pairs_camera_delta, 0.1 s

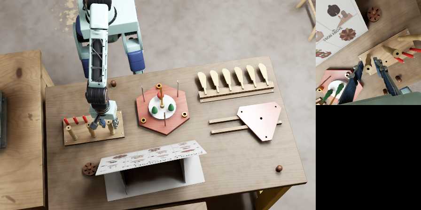R -207 83 1772, 5 43 90, -99 -9 9, 37. Base. Camera 1747, -4 -43 -90

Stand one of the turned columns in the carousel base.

position x=+0 y=+0 z=+0 grip=-37
